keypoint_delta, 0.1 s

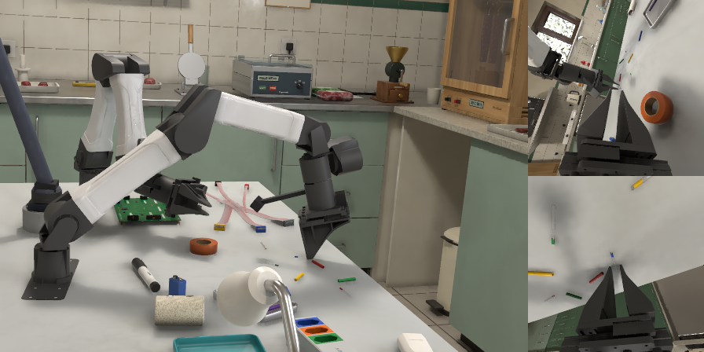R 121 464 1389, 26 97 -2, 8 0 100, 14. L -96 388 1397, 88 16 -45, -24 96 -13, 15. Camera 1277, 1 22 98, 100 -6 0

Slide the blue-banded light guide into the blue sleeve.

R499500500502500500502500500 L500500500
